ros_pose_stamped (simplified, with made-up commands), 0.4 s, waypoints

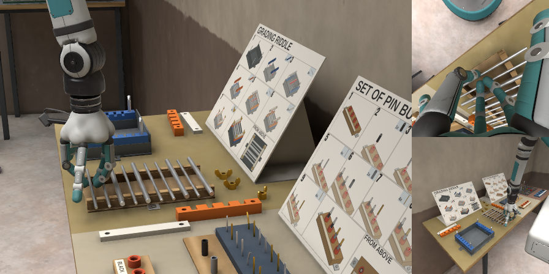R 396 -271 40, 0 -1 -100, 99 -12 0, 10, tips 0 -13 146, 113 -37 129, 8 10 147, -8 10 146, -113 -36 129. Base. Camera 145 -1547 578, 34 88 -33, 93 -37 -1
pose: {position: {x: 0.3962, y: -0.2712, z: 0.0398}, orientation: {x: 0.750, y: 0.662, z: -0.002, w: 0.002}}
gripper: {position: 0.0098}
thumb: {thumb_x: 0.0000, thumb_y: -0.0131, thumb_z: 0.1465}
index: {index_x: 0.1126, index_y: -0.0368, index_z: 0.1290}
middle: {middle_x: 0.0077, middle_y: 0.0102, middle_z: 0.1468}
ring: {ring_x: -0.0076, ring_y: 0.0103, ring_z: 0.1462}
little: {little_x: -0.1128, little_y: -0.0365, little_z: 0.1292}
base: {forward: 0.0000, left: 0.0000, turn_left: 0.000}

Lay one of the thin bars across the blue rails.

pose: {position: {x: 0.3962, y: -0.2713, z: 0.0292}, orientation: {x: 0.750, y: 0.661, z: -0.001, w: 0.002}}
gripper: {position: 0.0095}
thumb: {thumb_x: 0.0000, thumb_y: -0.0132, thumb_z: 0.1465}
index: {index_x: 0.1134, index_y: -0.0369, index_z: 0.1286}
middle: {middle_x: 0.0072, middle_y: 0.0100, middle_z: 0.1470}
ring: {ring_x: -0.0075, ring_y: 0.0106, ring_z: 0.1462}
little: {little_x: -0.1133, little_y: -0.0371, little_z: 0.1287}
